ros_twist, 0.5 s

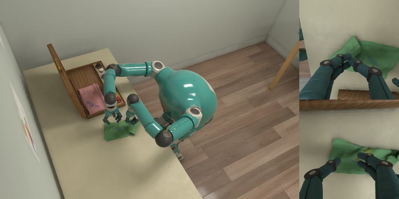R 544 -20 70, -3 1 -100, -100 0 3, 40, tips 0 -29 145, 12 28 146, -12 28 146. L 435 44 73, -1 1 -100, 100 -1 -1, 0, tips 0 7 145, 12 -2 146, -12 -2 146. Base. Camera 904 917 1554, -35 -52 -78, -88 47 8

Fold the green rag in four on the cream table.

right_twist: {linear: {x: -0.001, y: 0.000, z: -0.033}, angular: {x: 0.03, y: 0.06, z: 0.00}}
right_gripper: {position: 0.040}
right_thumb: {thumb_x: 0.000, thumb_y: 0.000, thumb_z: 0.000}
right_index: {index_x: 0.000, index_y: 0.000, index_z: 0.000}
right_middle: {middle_x: 0.000, middle_y: 0.000, middle_z: 0.000}
left_twist: {linear: {x: 0.010, y: -0.004, z: -0.033}, angular: {x: 0.00, y: 0.00, z: 0.00}}
left_gripper: {position: 0.000}
left_thumb: {thumb_x: 0.000, thumb_y: 0.000, thumb_z: 0.000}
left_index: {index_x: 0.000, index_y: 0.000, index_z: 0.000}
left_middle: {middle_x: 0.000, middle_y: 0.000, middle_z: 0.000}
cmd_vel: {linear: {x: 0.000, y: 0.000}, angular: {z: 0.000}}
